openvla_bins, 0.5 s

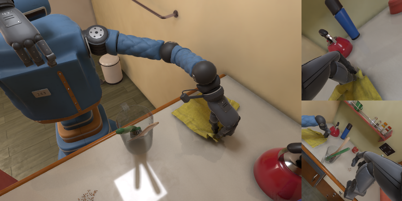R -280 -98 497, 5 67 74, 68 52 -52, 28, tips 17 16 108, 27 77 109, 6 44 75, -13 40 66. L 231 111 646, 7 69 72, -67 -51 54, 0, tips 16 -37 125, 24 -51 125, 6 -49 125, -13 -48 121. Camera 602, -5 -67 -74

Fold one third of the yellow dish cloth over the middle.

128 128 128 128 128 128 75 128 128 128 128 128 128 128 128 128 128 128 128 94 107 135 106 151 125 0 128 128 128 128 128 128 128 128 128 128 128 128
